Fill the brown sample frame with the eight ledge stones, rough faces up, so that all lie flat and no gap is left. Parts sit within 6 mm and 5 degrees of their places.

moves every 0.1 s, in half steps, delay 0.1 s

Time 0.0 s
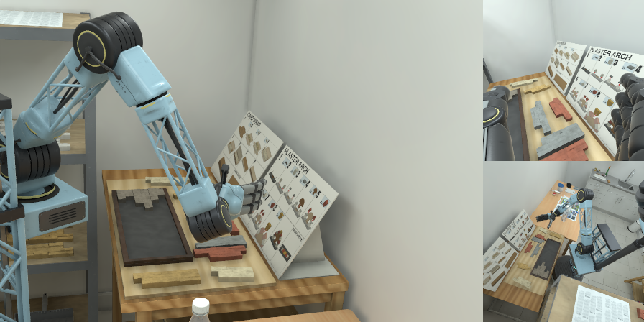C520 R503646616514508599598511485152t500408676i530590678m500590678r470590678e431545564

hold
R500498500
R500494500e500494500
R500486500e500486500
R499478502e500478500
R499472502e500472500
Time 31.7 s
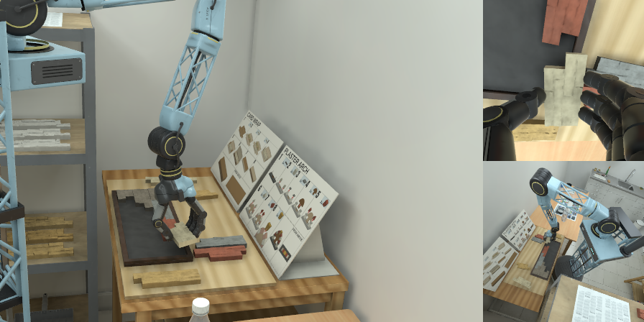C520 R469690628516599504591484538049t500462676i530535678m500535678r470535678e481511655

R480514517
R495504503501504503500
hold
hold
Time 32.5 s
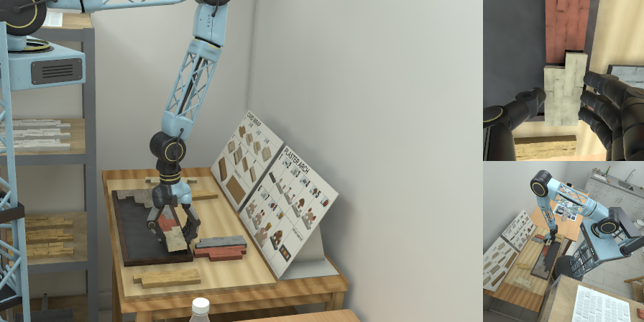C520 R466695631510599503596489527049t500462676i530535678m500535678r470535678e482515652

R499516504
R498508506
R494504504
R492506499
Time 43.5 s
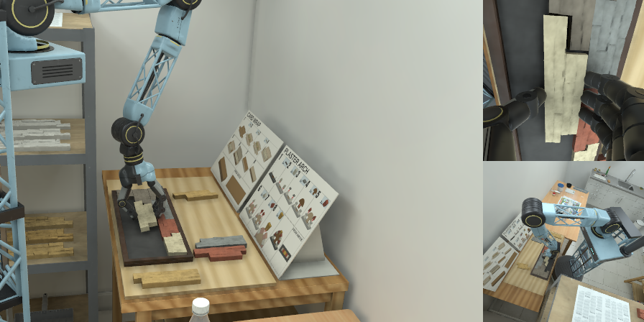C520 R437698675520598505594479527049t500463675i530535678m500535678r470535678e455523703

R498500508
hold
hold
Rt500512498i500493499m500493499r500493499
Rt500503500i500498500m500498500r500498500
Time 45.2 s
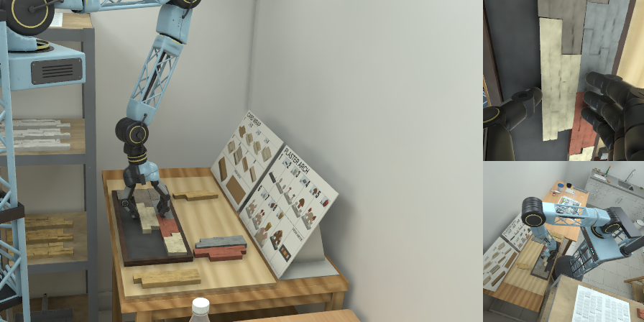C520 R439698676520598505594479526060t500456676i530540678m500540678r470540678e455522703

R520452433509532497500e531472457
R528468402514548496500t500499500e538498454
R530482394516552497500e541518450
R529490400515548499500e555518430
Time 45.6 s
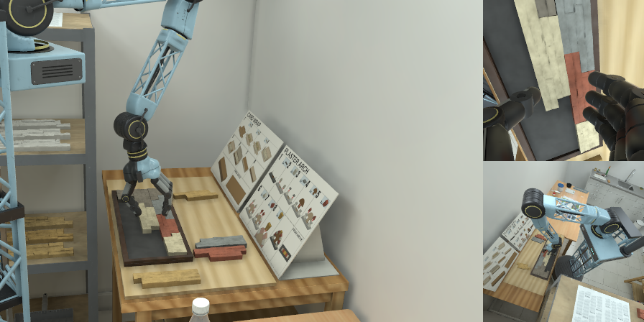C520 R444689661524597507597476499066t500454676i530543678m500543678r470543678e461517695

R527492404513548498500
R530492402511548499500
R531496401509550499500
R531500401508550501500
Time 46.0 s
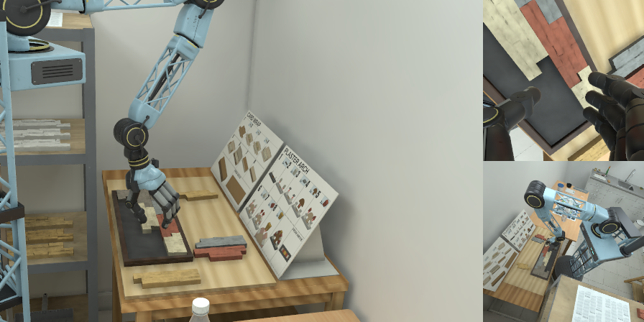C520 R450687641527596507590477464066t500454676i530543678m500543678r470543678e474520675

R530502401507552504500
R530502401506550508500e536478358
R529504404507548511500e526472363
R529506411506544513500e516470368
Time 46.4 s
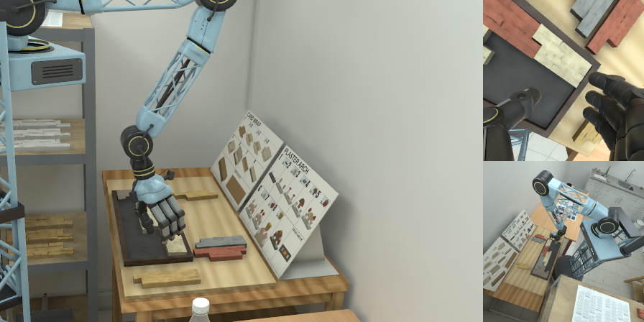C520 R457688620525597502571482432066t500454676i530543678m500543678r470543678e484518645

R532508409506546519500e506468386
R534512402506550525500e499466392
R534514402505550529500e494470382
R531522413504544527500e490490375
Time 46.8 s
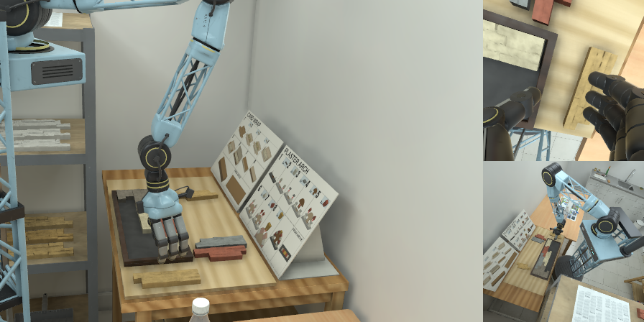C520 R463690600511599500545495411066t500454676i530543678m500543678r470543678e486512619

R524522434502532520500e489498391
R511514468499516510500e493504439
Re498502487
hold
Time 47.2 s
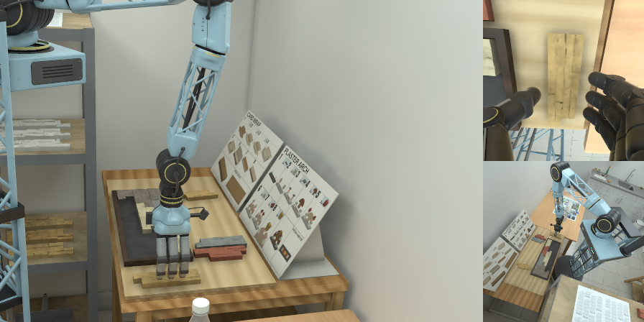C520 R467694588500600500527500404066t500454676i530543678m500543678r470543678e484511598

hold
R502518501
R500538500t500502500i500498500m500498500r500498500
R499544502t500505500i500495500m500495500r500495500
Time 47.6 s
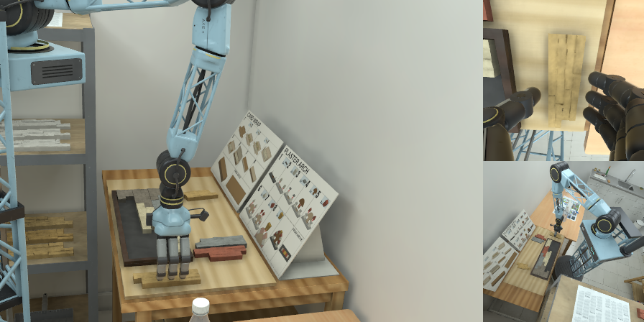C520 R467696589500600500527500404066t500454676i530543678m500543678r470543678e485512599

R500538500t500509500i500492500m500491500r500495500
R500522500t500505500i500495500m500495500r500495500
Rt500505500i500495500m500495500r500495500
R499500502t500501500i500501500m500501500r500494500
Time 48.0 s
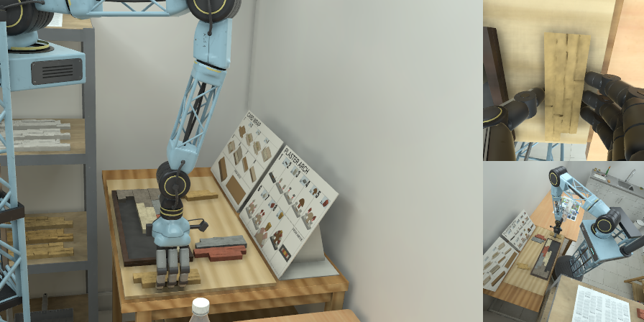C520 R467703589500600500527500404053t500461676i530537678m500537678r470538678e486520599

Rt500510498i500495499m500495499r500495499
Rt500521495i500490498m500489498r500491498
Rt500527492i500486497m500485497r500488497
Rt500524492i500487497m500487497r500489497
Rt500523493m500486497r500488497
R500494500t500519495i500488498m500488498r500489498
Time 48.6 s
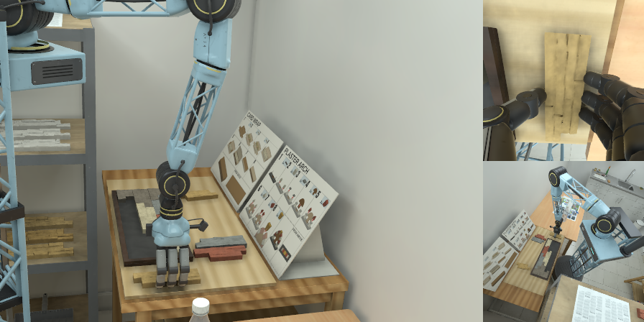C520 R467703589500600500528500404049t500464676i530536678m500536678r470536678e486520599

R499466502501502498500t500518495i500489498r500490498e496466501
R498436508501508496500e491436508
R488428530501530485500t500517496m500489498e493438534
R476438555502552475500r500491498
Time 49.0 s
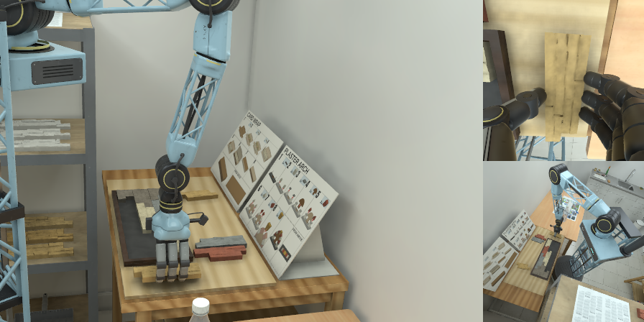C520 R467696590501600500525500403049t500463676i530536678m500536678r470536678e485513600

R467456567504566470500t500516496i500490498
R466470571507570471500
R466484573513574479500m500490498e502522486
R469492576520574485500e502528463
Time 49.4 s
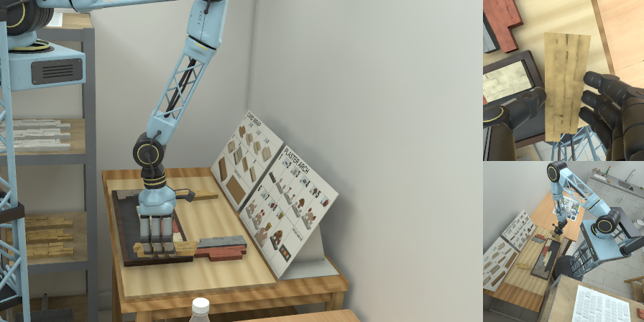C520 R461686602520598498482502402049t500463676i530536678m500536678r470536678e485509607

R471498577523574493500e499530445
R471502577525574500500
R469510576526574504500
R471516577525572508500
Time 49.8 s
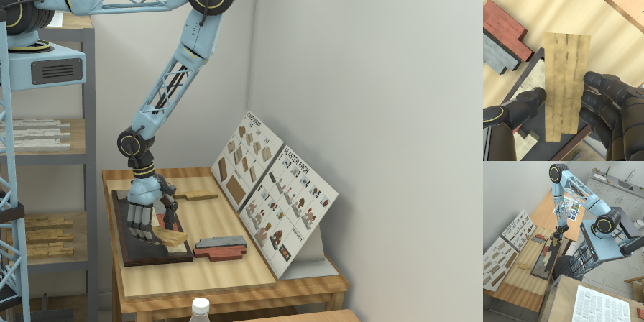C520 R455685618525597500434517427049t500463676i530536678m500536678r470536678e485515598

R475526570522562509500
R479530556518550508500
R488522532511530504500
R497508510506510502500
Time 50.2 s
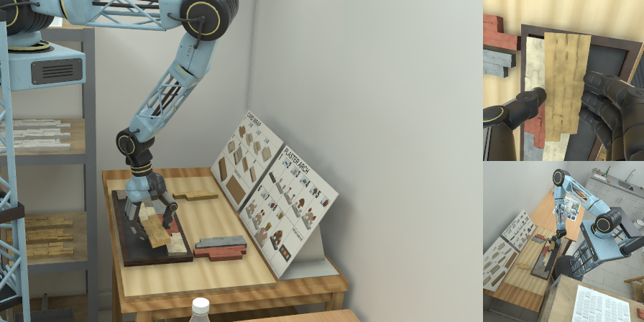C520 R450690633520598504408521468049t500463676i530536678m500536678r470536678e484527586

hold
hold
R503508499
R505518497500500500500
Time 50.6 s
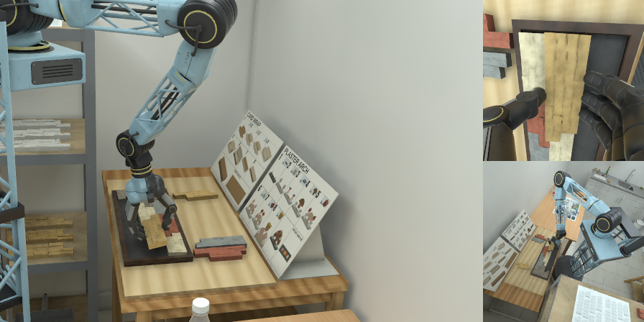C520 R449691634520598505406520472049t500463676i530536678m500536678r470536678e483529583

R503522497e503518511
R500520500
R499520502
R499518502
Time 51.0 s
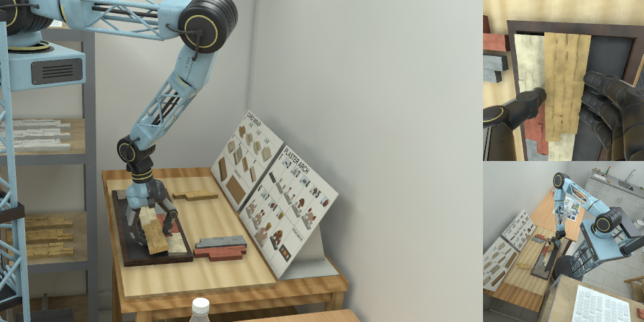C520 R450696634520598505406521472049t500463676i530536678m500536678r470536678e484533585

R497512503
R492504506498500499500
R492504506
hold
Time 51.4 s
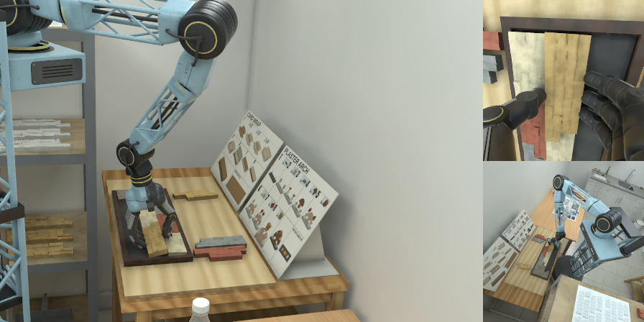C520 R449698634520598505406521473049t500463676i530536678m500536678r470535678e484536585

hold
hold
Rt500508498i500495499m500495499r500496499
R497498503t500501500i500500501m500499500r500499500
Rt500499500i500501500m500501500r500501500
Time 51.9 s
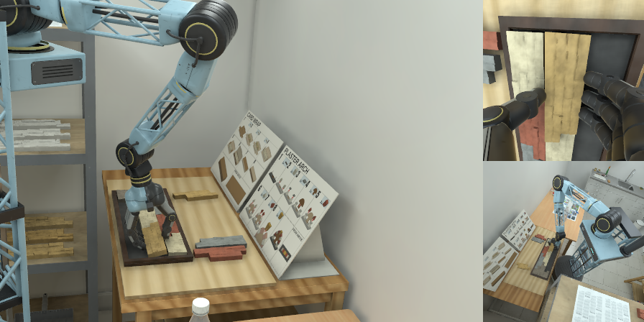C520 R449698634520598505406520473050t500462676i530536678m500536678r470535678e484536586

hold
Ri500501500m500501500r500501500
R502498501t500500499i500502500m500502500r500502500
R508500502t500498500i500503500m500503500r500504500
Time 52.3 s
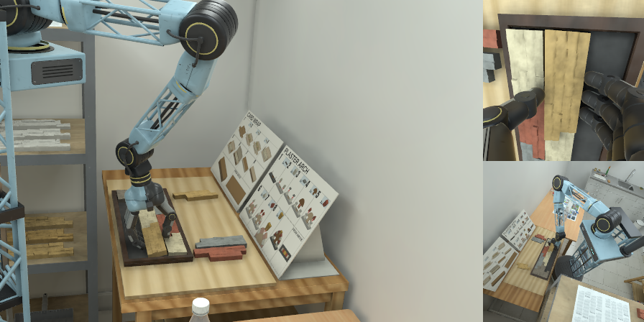C520 R449698635520598505406520472054t500460676i530538678m500537678r470537678e484536586

R513500504t500497500m500503500r500503500
R511500504
hold
hold
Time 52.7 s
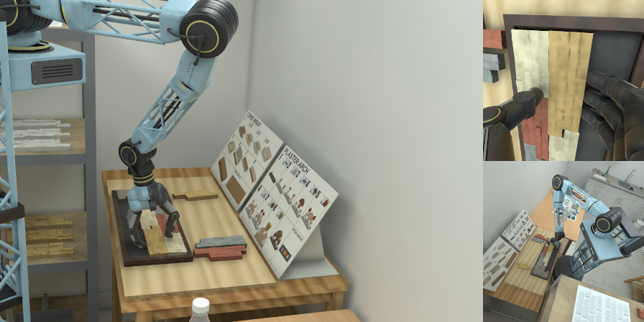C520 R451698635520598505406520472059t500458676i530541678m500540678r470540678e484535587

hold
R503474511501494498500t500496500i500503499m500503499r500504500
R508452528501486498500m500504499
R515452562500470494500i500503499m500503500
R520470593501454492500i500501500m500501500r500501500
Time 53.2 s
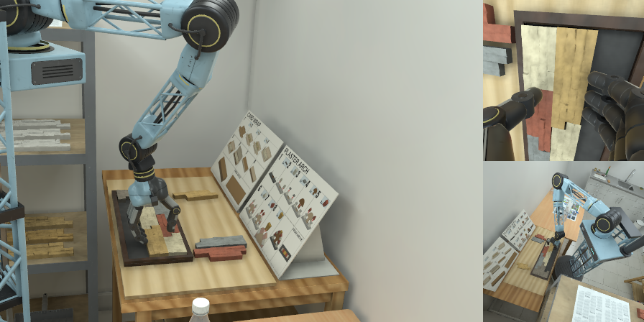C520 R452693638521598506408521468064t500456676i530543678m500543678r470543678e485530589

R528484612501444492500
R530488619502440492500
R528490621502440492500e501464625
R528492619502440492500e493466624
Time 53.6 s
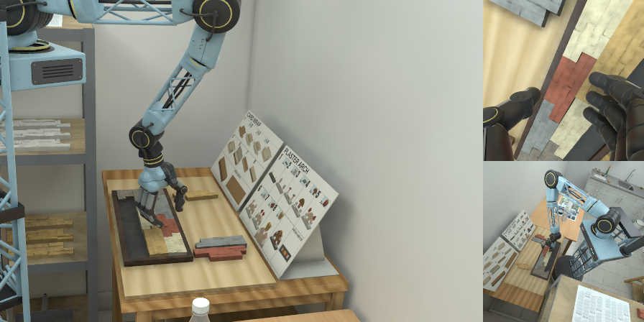C520 R457689660522596515427526437066t500455676i530544678m500544678r470543678e488523612

R531494617499442491500e485466630
R530496615497444491500e478466632
R526498605492450491500e472472623
R523500596489454494500e465472621
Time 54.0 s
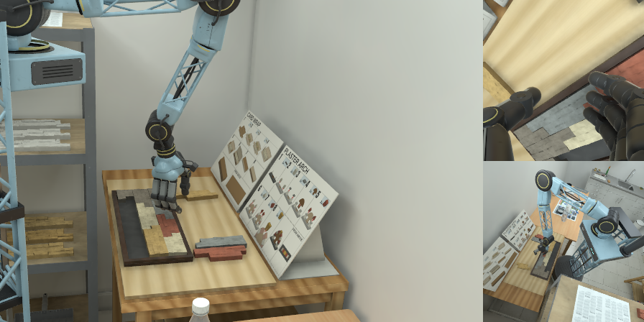C520 R463687685520595523462529412066t500455676i530544678m500544678r470543678e485515640

R522502587489458496500e455472626
R521502578487462500500
R517504569485466501500
R520504568485468501500
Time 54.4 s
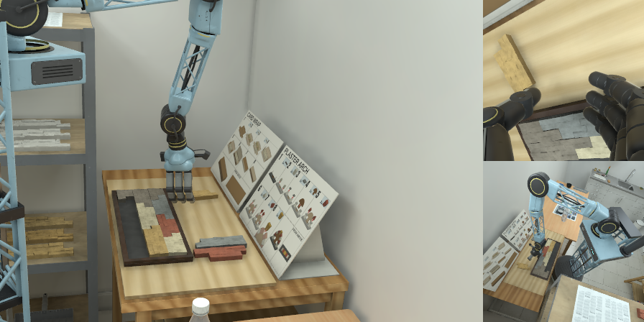C520 R468688704516597521492522403066t500455676i530544678m500544678r470543678e476510666

R519506565484470503500
R517506564484472505500
R516508562484470505500
R516508562482470505500
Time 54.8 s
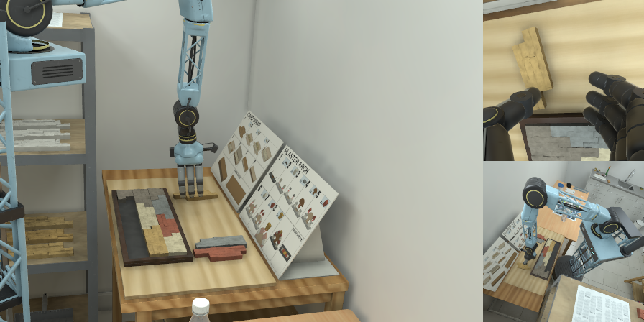C520 R471689717509599513514512402066t500455676i530544678m500544678r470543678e462507690

R517512563483470507500
R517522564484470510500e435544576
R514524547487476508500e462544546
R509512524e483522520
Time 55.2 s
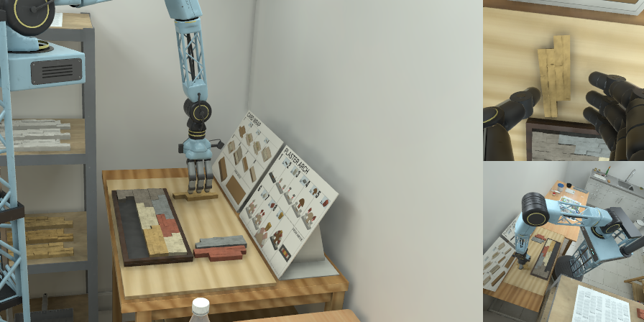C520 R474692730501600503535502406066t500455676i530544678m500544678r470543678e446512709

Re494506506
hold
hold
hold
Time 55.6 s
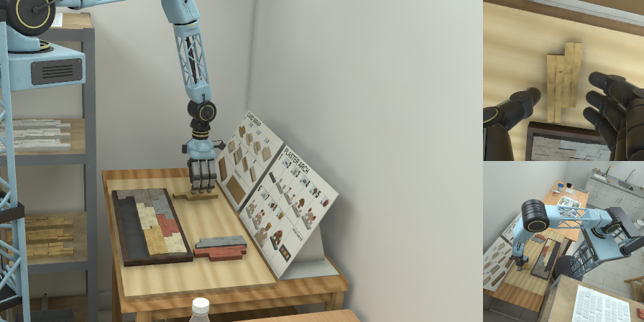C520 R475694733500600500540500408066t500455676i530544678m500544678r470543678e443516712

hold
R498518499
R498538499t500502500i500499500m500499500r500498500
R498546499t500505500i500495500m500495500r500495500
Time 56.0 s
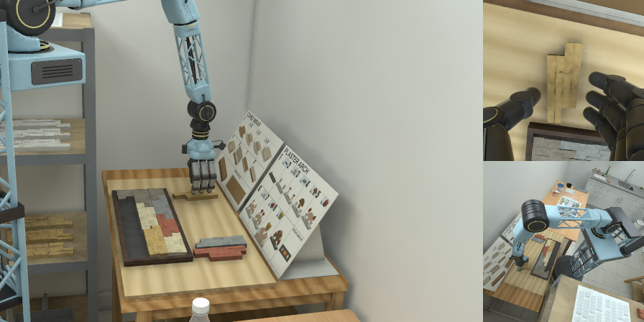C520 R475695734500600500540500408066t500455676i530544678m500544678r470543678e444517712

R500538500t500508500i500492500m500492500r500492500
R499522497t500505500i500495500m500495500r500495500
Rt500505500i500496500m500495500r500495500
Rt500499500i500496500m500495500r500496500
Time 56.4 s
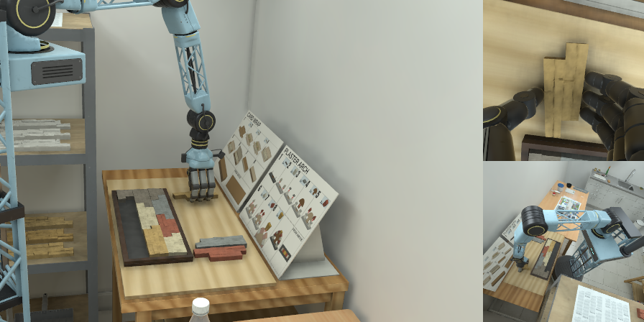C520 R475702734500600500540500408055t500460676i530538678m500538678r470537678e444524713

R500504500i500496500
Rt500510498r500495499
Rt500522494i500493498m500492498r500491498
Rt500530491i500488497m500488497r500487497
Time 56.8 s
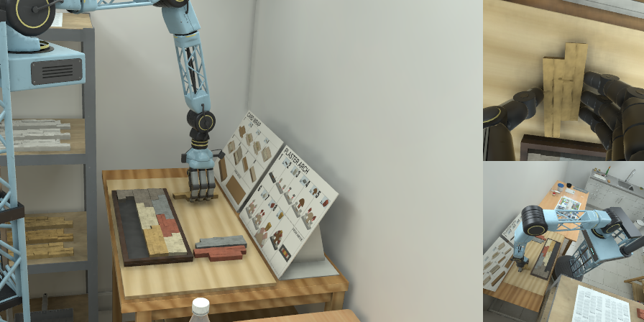C520 R475702733500600500540500408052t500460676i530535678m500535678r470535678e445524713

Rt500527492m500487497
R500498500t500525493i500487497m500486497r500485497
R498470499502498501500t500523493m500487497r500486497
R493438496503494497500t500522494i500488498
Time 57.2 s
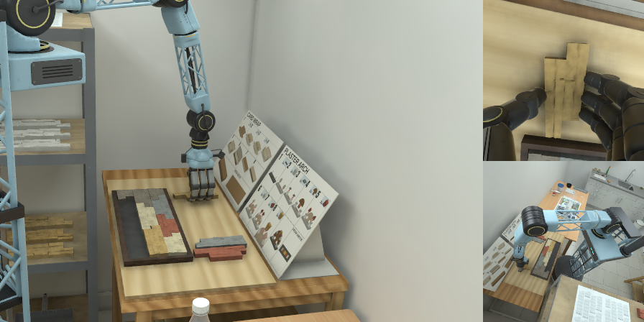C520 R475703733500600500540500408049t500463675i530536678m500536678r470535678e444524713

R471428478510480489500t500520495i500489498m500489498r500488497
R444440459517462480500
R430456445519450475500
R423466441517446474500e522462465
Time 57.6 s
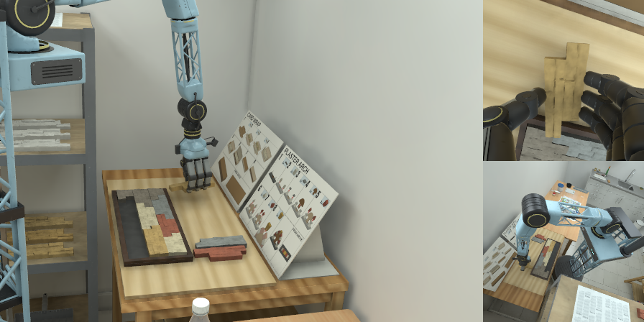C520 R469690729507599507553502415049t500463675i530536678m500535678r470535678e446508708

R411478437513440475500e502484492
R402484432506434477500e475502524
R398492427494428479500
R397500424483428486500
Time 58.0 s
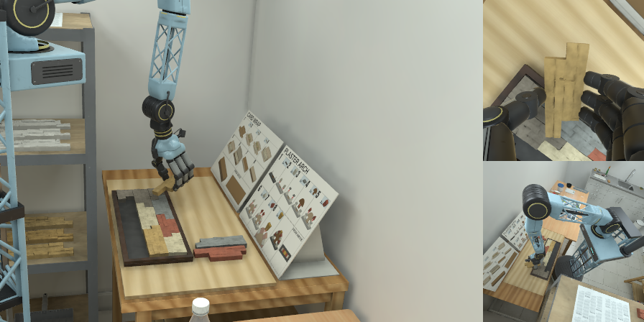C520 R452685716520596522584495446049t500463675i530536678m500535678r470535678e447503706

R398510426475428494500
R405518431466432500500e394526581
R414526436465438503500e388532579
R428532449469448505500e406540562
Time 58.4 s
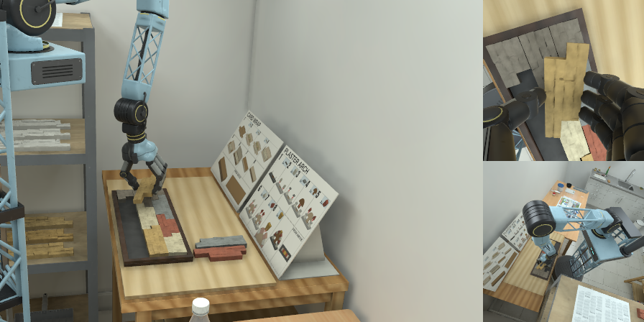C520 R430686701515598516599485497049t500463675i530535678m500535678r470535678e429508721

R447534462475462505500e434540541
R475520479487480502500
hold
hold
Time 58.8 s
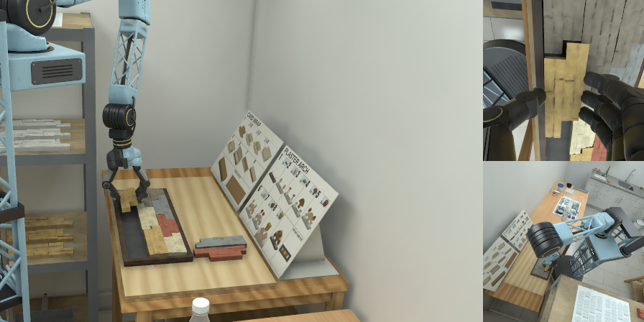C520 R419693693510599504596489528049t500463675i530535678m500535678r470535678e415515731

hold
R500510500
R500520500499502502500
R501524498
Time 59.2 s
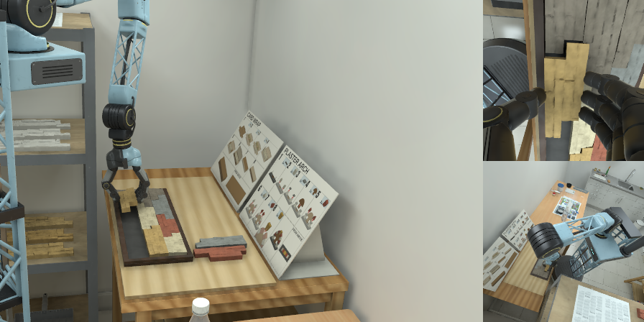C520 R419693693510599503596489528049t500463675i530535678m500535678r470535678e414516731

R500520500
R496510505
R491502508
hold
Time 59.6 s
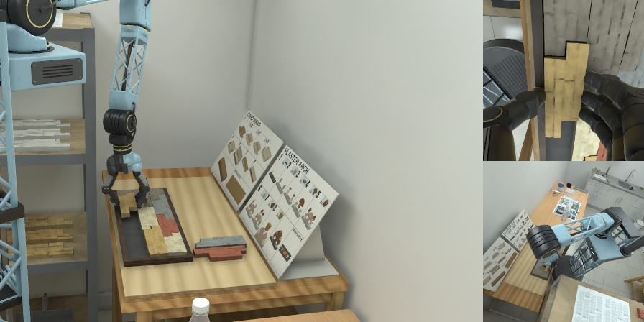C520 R418697693509600503596490527049t500463675i530535678m500535678r470535678e415520731

R497500503
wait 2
Rt500510498i500494499m500494499r500494499
Rt500499500i500499500m500499500r500499500
Ri500501500m500501500r500501500
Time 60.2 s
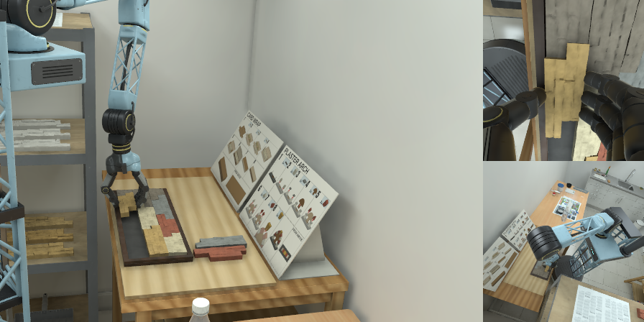C520 R418697693509600503596490527050t500463675i530536678m500536678r470536678e415520731

hold
Rt500499500i500501500m500501500r500501500
Ri500501500m500501500
Rt500497500i500502500m500503500r500502500
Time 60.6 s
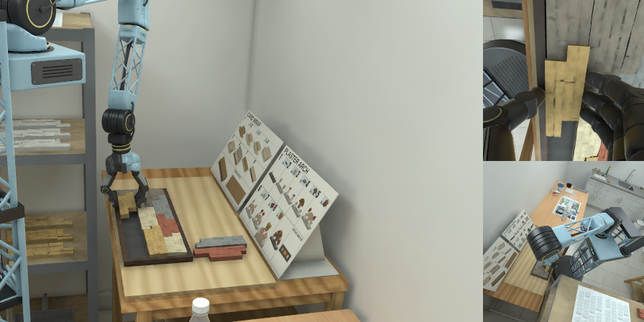C520 R418697694509600503596490527054t500461675i530538678m500538678r470538678e414520731

Rt500498500i500502500r500503500
Ri500501500r500502500
Rt500499500
R503494497t500498500i500501500m500501500r500501500
R514476488503506499500t500497500i500502500m500502500r500502500
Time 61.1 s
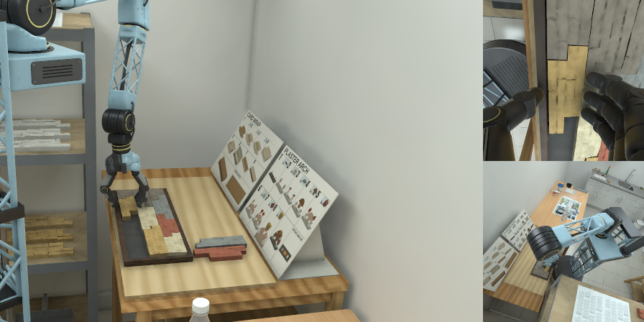C520 R418697694509600503596490527058t500459675i530539678m500540678r470540678e414520731

R531458475506516496500
R560460452513532492500m500501500e567478461
R582474430518544489500i500501500e600498444
R591484422518548491500e611512431
